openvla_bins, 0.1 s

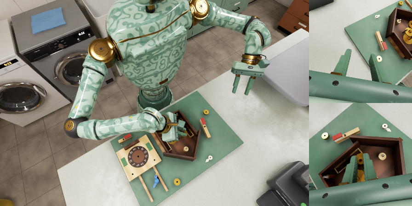R 127 129 698, 69 32 64, 2 88 -47, 14. L 375 -52 685, -9 92 39, -97 -16 16, 40. Base. Camera 808, -7 -47 -88

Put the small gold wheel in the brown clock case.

126 131 132 128 128 128 0 128 128 128 128 128 128 93 128 128 128
